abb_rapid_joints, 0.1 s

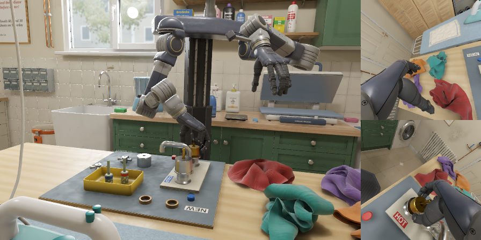R joints 71 22 -68 97 56 -93 -69, 398 -194 85, 0 -1 -100, 24 97 -1, 49, tips 15 15 124, 24 78 125, 6 79 126, -10 41 65, -21 39 59. L joints 10 82 -73 86 45 -93 68, 546 -16 310, 0 0 -100, -100 0 0, 96, tips 15 12 123, 21 -106 124, 4 -106 125, -13 -107 122, -28 -104 102. Torso joints 720. Base. Camera 1223 -492 352, -94 28 -18, 28 96 3
T_ROB_R: MoveAbsJ [71.0,22.1,-67.8,97.0,56.2,-92.9,-69.5], vmax, fine, tool0;
T_ROB_R: g_MoveTo 48.9;
T_ROB_R: Set_thumb [14.5,14.6,124.5];
T_ROB_R: Set_index [24.1,78.2,125.3];
T_ROB_R: Set_middle [5.8,78.8,125.7];
T_ROB_R: Set_ring [-9.7,40.7,64.7];
T_ROB_R: Set_little [-21.2,38.8,58.6];
T_ROB_L: MoveAbsJ [10.1,81.8,-73.3,86.5,45.0,-93.4,67.6], vmax, fine, tool0;
T_ROB_L: g_MoveTo 96.0;
T_ROB_L: Set_thumb [15.0,12.0,123.1];
T_ROB_L: Set_index [21.1,-105.6,124.2];
T_ROB_L: Set_middle [4.0,-106.2,125.3];
T_ROB_L: Set_ring [-12.6,-106.9,121.5];
T_ROB_L: Set_little [-28.2,-104.4,102.2];
Set_torso [720.2];
Set_base [0.0,0.0,0.0];

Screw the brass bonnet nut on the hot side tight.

T_ROB_R: MoveAbsJ [58.9,34.5,-67.0,85.9,69.1,-99.2,-86.5], vmax, fine, tool0;
T_ROB_R: g_MoveTo 41.2;
T_ROB_R: Set_thumb [14.5,20.6,124.5];
T_ROB_R: Set_index [24.1,73.2,125.3];
T_ROB_R: Set_middle [6.8,72.8,125.7];
T_ROB_R: Set_ring [-9.8,40.7,66.1];
T_ROB_R: Set_little [-20.7,38.8,58.5];
T_ROB_L: MoveAbsJ [10.2,81.8,-73.3,86.5,45.0,-93.4,67.5], vmax, fine, tool0;
Set_base [0.1,0.0,0.0];
